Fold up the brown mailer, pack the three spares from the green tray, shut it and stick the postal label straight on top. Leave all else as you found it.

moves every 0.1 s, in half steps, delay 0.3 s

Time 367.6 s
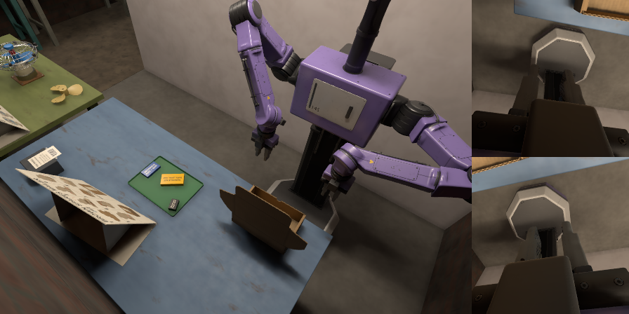C550 R532714427500600499421501562030e510596478 L590714380500600500422500562030e666646347

R503498460478502499500e491510505
R505496450474504499500e488512503
R509492441469504497500e487510501
R517488433464504492500e486512502
R529480426460502486500e483514503
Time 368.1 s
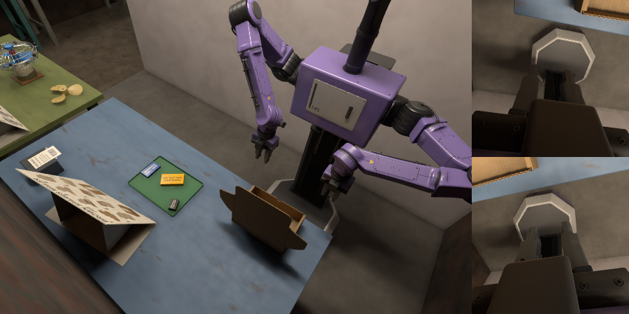C550 R532714421500599489422507563030e509598478 L590714380500600500422500562030e666647347

R539474423458500481500e480516504
R552466425457498474500e480518504
R565458430458496468500e478520505
R577452443461492460500e477522507
R588446456466486454500e474524508
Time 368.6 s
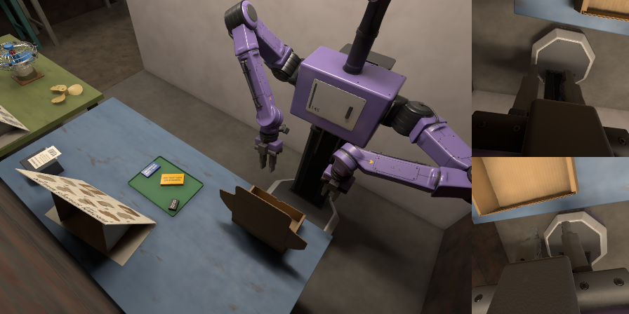C550 R537710405507592461425531559030e505601479 L590714380500600500422500562030e666646347

R595444475474480451500e474526510
R599444495483474451500e472530509
R597448518492470450500e471530511
R594456540504464453500e471532511
R582468561514460460500e473534512
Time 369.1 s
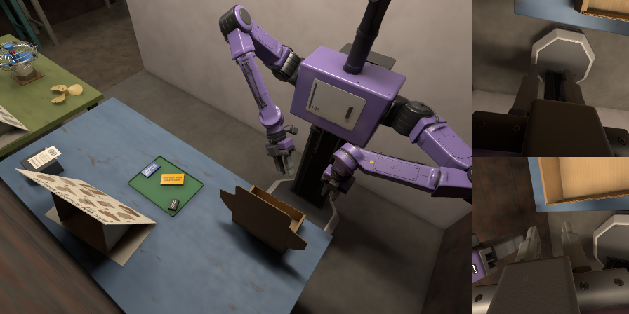C550 R556699393538571441437567540030e501605480 L590714380500600500422500562030e666647347

R566482576522458471500e475532511
R547498590528458482500e475532511
R526514593533460495500e478530510
R504528594538464508500e478530510
R480542588539470520500e481530509
